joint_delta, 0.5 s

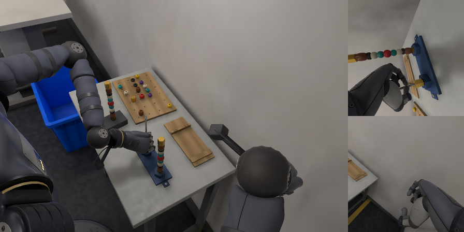R joints 132 82 -106 113 -94 79 -148, 478 -391 385, 0 0 -100, 100 0 0, 21, tips 16 22 106, 17 73 107, 6 44 74, -10 40 66, -22 39 59. L joints 77 23 -120 120 -1 -80 45, 478 42 79, 68 39 -63, -48 88 3, 0, tips 18 -37 107, 19 -53 108, 7 -45 63, -10 -43 56, -22 -42 51. Torso joints 726. Base. Camera 143 -465 895, 45 50 -74, 78 -62 6

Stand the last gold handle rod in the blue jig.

R500500500500500500500499t500501500i501500500m500500499r500500499l501499500 L484498496483486507506500t501492495i501505497m500500500r500500500l500500500
